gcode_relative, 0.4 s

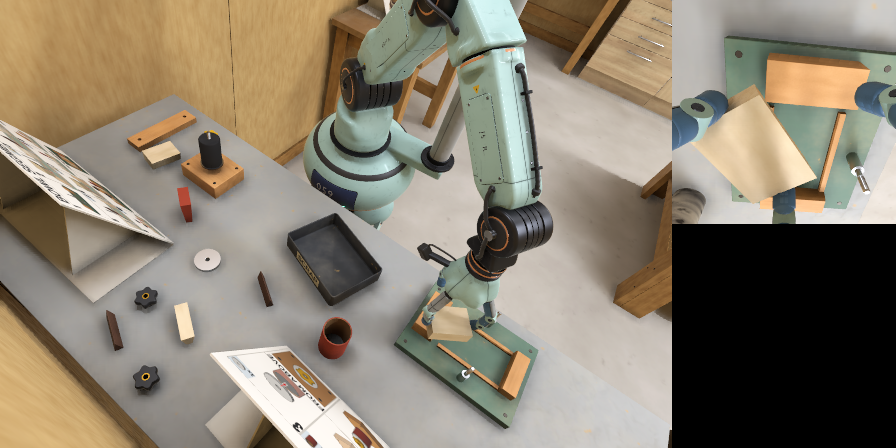R 314 388 974, 1 1 -100, -87 50 0, 90, tips 0 -49 146, 51 29 147, -44 26 147. Base. Camera 757 289 1609, -59 -22 -77, -51 85 16

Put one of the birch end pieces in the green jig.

G91 G1 X-13.8 Y58.7 Z-0.8 A-0.4 B-0.2 C28.6 S74.7
